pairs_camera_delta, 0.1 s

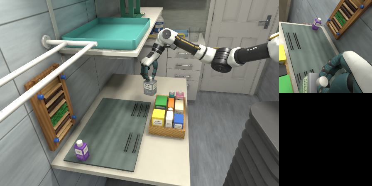R 57 -83 1017, 5 89 46, -85 27 -44, 15, tips 15 30 124, 24 60 125, 5 60 125, -10 42 56, -22 42 51. Base. Camera 696, -2 -84 -54

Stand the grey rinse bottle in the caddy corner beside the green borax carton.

position x=+52 y=-29 z=+24 rotation rx=-1.5 ry=-10.0 rz=-6.6 grip=-14 thumb thumb_x=+2 thumb_y=+17 thumb_z=-5 index index_x=-2 index_y=-9 index_z=-3 middle middle_x=+0 middle_y=-8 middle_z=-3 ring ring_x=+0 ring_y=+0 ring_z=+0 little little_x=+0 little_y=+0 little_z=+0 | base forward=+0 left=+0 turn_left=+0.0
